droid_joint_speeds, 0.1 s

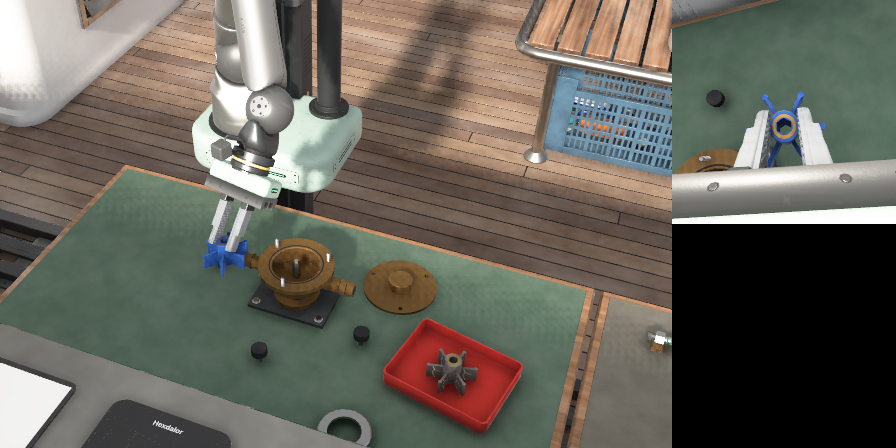R joints -31 15 3 118 -58 32 -89, 529 208 150, 61 -12 -78, -18 -98 1, 23. Torso joints 342. Camera 1408 740 1081, -70 -27 -66, -37 93 1

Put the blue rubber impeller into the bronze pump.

[-0.17, -0.10, 0.28, 0.06, 0.11, -0.04, -0.20, 1.00, 0.000]
